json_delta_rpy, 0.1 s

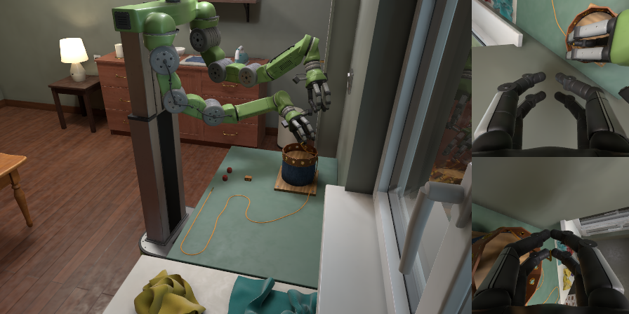R 650 -103 1009, 64 -70 -30, -3 -42 91, 0, tips 18 -6 146, 18 7 146, -18 8 146, -18 -9 146. L 681 -66 1131, 35 -49 -80, -38 71 -60, 14, tips 18 15 146, 18 -15 147, -18 -15 147, -18 15 146. Base. Camera 801 -1394 1638, -29 82 -49, 94 33 0

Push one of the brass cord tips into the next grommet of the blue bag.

{"left": {"position": {"x": -7.4, "y": -15.1, "z": 6.3}, "rotation": {"roll": 5.7, "pitch": -0.6, "yaw": 2.6}}, "base": {"forward": -0.1, "left": -0.1, "turn_left": 0.0}}
